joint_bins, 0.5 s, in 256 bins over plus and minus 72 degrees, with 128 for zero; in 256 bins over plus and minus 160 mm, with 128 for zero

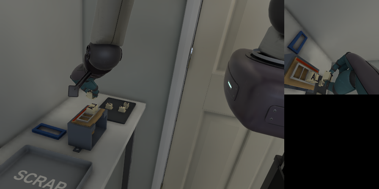R joints -22 58 -18 111 64 -32 -49, 531 -81 166, -6 -55 -83, 98 -20 7, 9, tips 15 30 124, 15 62 125, 7 45 62, -10 42 56, -22 42 51. Torso joints 871. Base. Camera 223 472 465, 22 -88 -42, -95 -29 12

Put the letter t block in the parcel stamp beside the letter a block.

129 140 134 130 100 111 145 0 128 128 128 128 128 128 128 128 128 128 128 128 128 128 128 128 128 128 128
